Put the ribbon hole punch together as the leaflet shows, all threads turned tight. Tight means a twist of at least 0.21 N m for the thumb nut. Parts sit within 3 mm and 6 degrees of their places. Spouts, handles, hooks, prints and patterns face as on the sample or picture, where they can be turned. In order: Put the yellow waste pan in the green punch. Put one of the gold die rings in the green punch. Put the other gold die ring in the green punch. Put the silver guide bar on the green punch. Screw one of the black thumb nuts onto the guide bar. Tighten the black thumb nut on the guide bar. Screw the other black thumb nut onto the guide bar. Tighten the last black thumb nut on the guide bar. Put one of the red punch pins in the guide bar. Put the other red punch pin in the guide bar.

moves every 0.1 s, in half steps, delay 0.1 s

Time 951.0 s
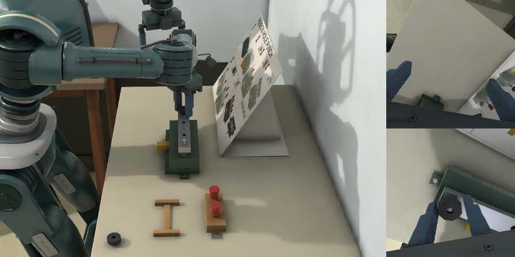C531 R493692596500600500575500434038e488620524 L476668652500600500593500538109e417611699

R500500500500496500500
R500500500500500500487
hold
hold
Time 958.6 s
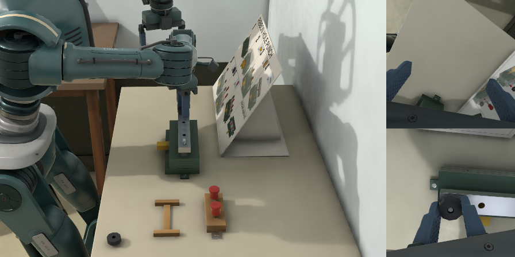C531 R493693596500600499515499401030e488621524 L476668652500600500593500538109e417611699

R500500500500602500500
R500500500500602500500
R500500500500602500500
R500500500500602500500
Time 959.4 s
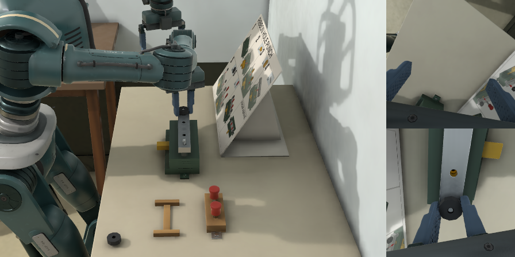C531 R493693596500600499404499473030e488623523 L476668652500600500593500538109e417611699

R500500500499602498500
R500500500499602498500
R501500502500602500500
R501500502500602500500
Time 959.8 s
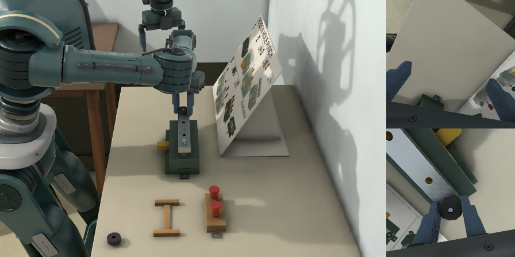C531 R493693596500600499418500557030e488625523 L476668652500600500593500538109e417611699

R501500502500602500500
R501500502500602500500e497516500
R501500502500602500500
R501500502500602500500
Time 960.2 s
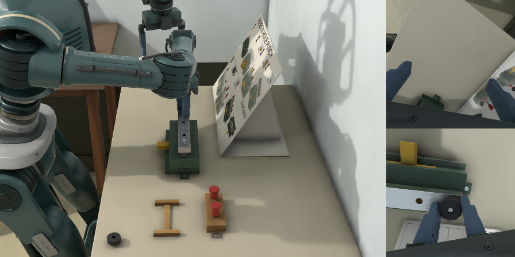C531 R493693596500600499481500598030e487627523 L476668652500600500593500538109e417611699

R501500502500602500500
R501500502500602500500
R501500502500598500500
R501500502500584500500
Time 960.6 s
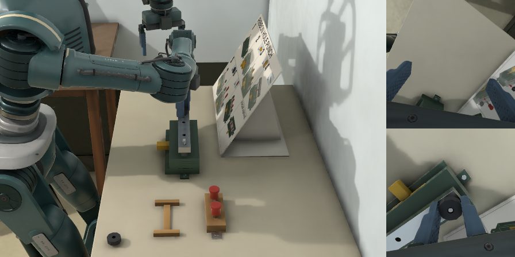C531 R493693596500600499546501589030e487629522 L476668652500600500593500538109e417611699

R501500502500566500500
R501500502500550500500
R501500502500538500500
R501500502500528500500
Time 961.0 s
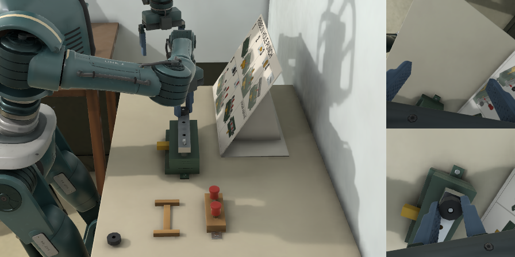C531 R493693596500600499582501557030e486631522 L476668652500600500593500538109e417611699

R501500502500518500500
R501500502500510500500
hold
hold
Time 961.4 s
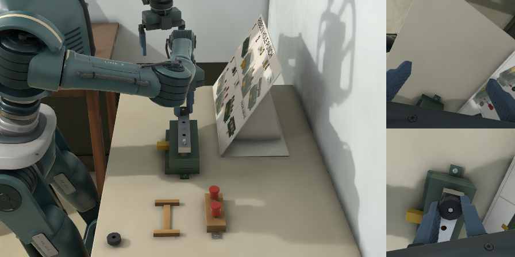C531 R493693596499600499587501550030e486632522 L476668652500600500593500538109e417611699

R501500502500502500511
hold
hold
hold
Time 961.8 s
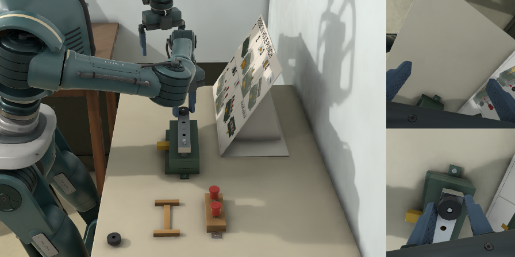C531 R493693596500600499587501549041e486632522 L476668652500600500593500538109e417611699

R499496498
R500486500
R499476496500496500500
R493468488500488500500
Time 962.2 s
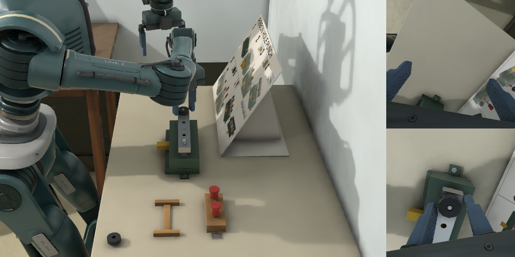C531 R493690596500600499587501550041e487630522 L476668652500600500593500538109e417611699

R490468473500476500500
R484478449500458500500
R478488434500444500512
R473494425500438500500
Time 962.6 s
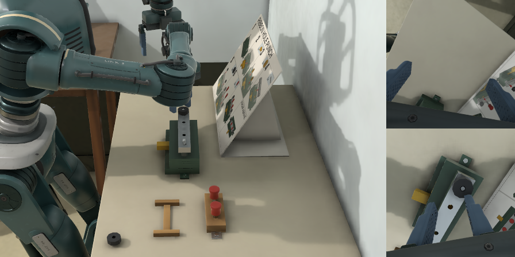C531 R490685588500600500572500569041e488628515 L476668652500600500593500538109e417611699

R472500423498436501500
R472504423498434501500
R475506424498434501500
R475506424500434500500
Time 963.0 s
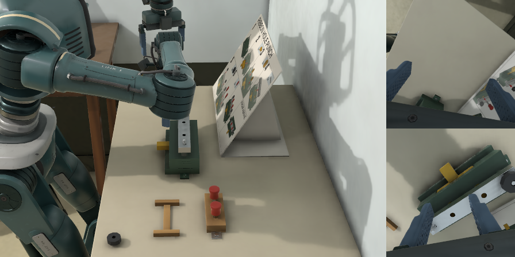C531 R484685569500600499525501597053e488625495 L476668652500600500593500538109e417611699

R472508423500434500500
R472510423498434501500
R473512425498434501500
R473512425500434500500
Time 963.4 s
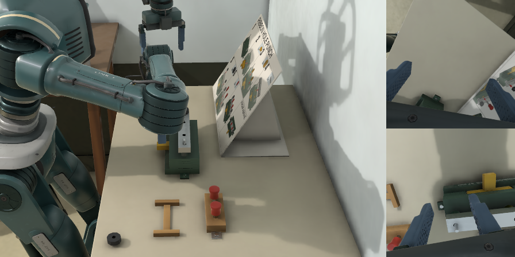C531 R478687554500600499481501598053e485624482 L476668652500600500593500538109e417611699

R474512422500434500500
R475512424498434501500
R473514425498434501500e458482431
R473514425500434500500
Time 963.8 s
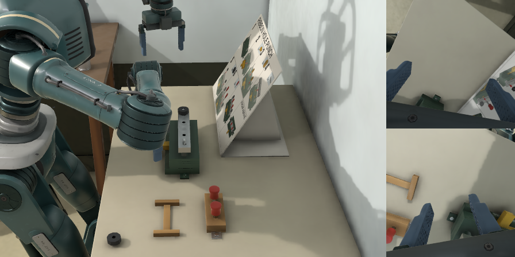C531 R472690535500600499431501572053e475621462 L476668652500600500593500538109e417611699

R474514422500434500500
R474516422500434500500
R473518425498434501500
R473518425498434501500
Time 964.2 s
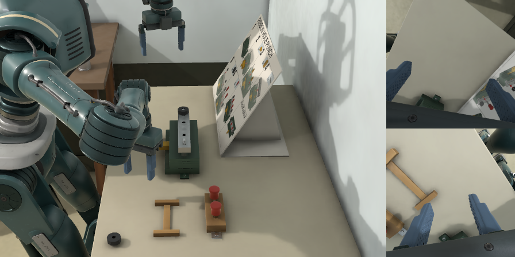C531 R466694518500600499405500530053e460618446 L476668652500600500593500538109e417611699

R473518425500434500500
R473520425500434500500
R473522425500434500500
R475524426500436500500
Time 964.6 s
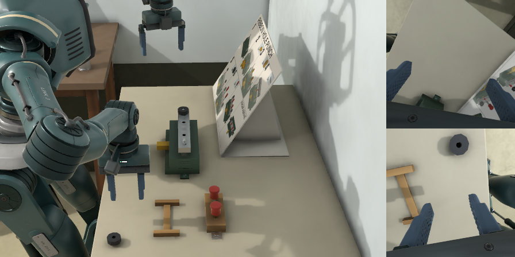C531 R460698501500600500402500481053e439616434 L476668652500600500593500538109e417611699

R475524431500440500500
R478522441498448501500
R485520456497460500500
R492518473500476500500
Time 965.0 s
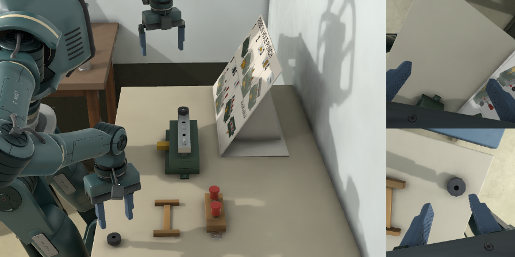C531 R455702489500600499415499448053e425615431 L476668652500600500593500538109e417611699

R496514485500488500500
R498508494
hold
R500500500500500500500
